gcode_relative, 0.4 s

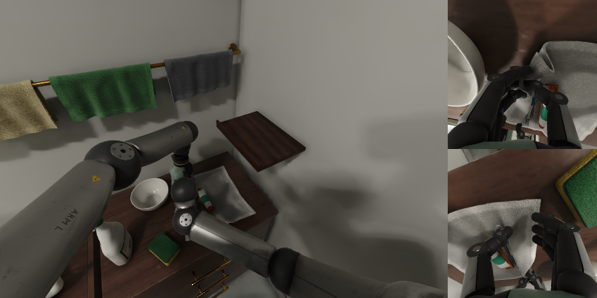R 475 62 35, 7 2 -100, -17 99 1, 32, tips 0 -26 145, 23 24 147, 0 24 147, -23 25 146. L 640 100 38, -10 10 -99, 35 -93 -13, 2, tips 0 10 144, 23 6 143, 0 -10 148, -23 2 144. Base. Head -8 42. Camera 139 -11 706, 73 -10 -67, -14 -99 0

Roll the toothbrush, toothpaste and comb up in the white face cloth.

T1 G91 G1 X-1.6 Y3.7 Z-14.8 A-0.1 B0.1 C-0.8 S33.6
T2 G91 G1 X0.0 Y0.0 Z0.0 A0.0 B0.0 C0.0 S0.0
